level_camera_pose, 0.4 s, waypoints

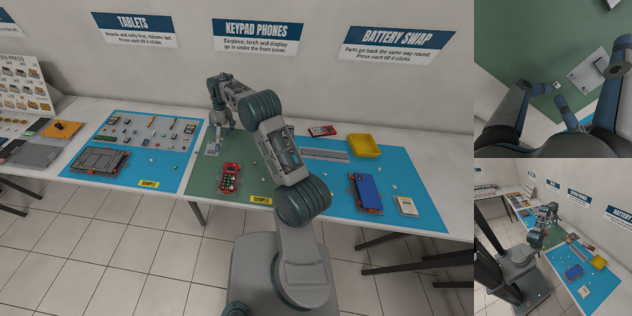R -75 653 638, 0 100 0, -99 0 13, 14, tips 0 -17 157, 124 0 138, 0 16 158, -124 0 138. Base. Camera 692, 0 81 59, 100 0 0
R481663410500600500401500513014t500500500i500500500m500500500r500500500 B500500500

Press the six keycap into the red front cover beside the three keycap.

R480667407500600500401500512014
